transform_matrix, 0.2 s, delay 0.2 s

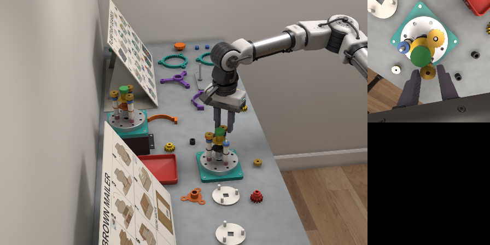R 656 -258 925, 0 0 -100, 81 -59 0, 29. Base. Camera 900 930 1740, -9 -83 -55, -99 12 -3
matrix: 0.588 0.809 0.001 0.656 0.809 -0.588 0.000 -0.258 0.000 0.001 -1.000 0.925; gripper: 0.029
base: 0.000 0.000 0.000

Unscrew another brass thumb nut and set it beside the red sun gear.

matrix: 0.980 0.200 0.000 0.653 0.200 -0.980 -0.001 -0.255 0.000 0.001 -1.000 0.925; gripper: 0.015
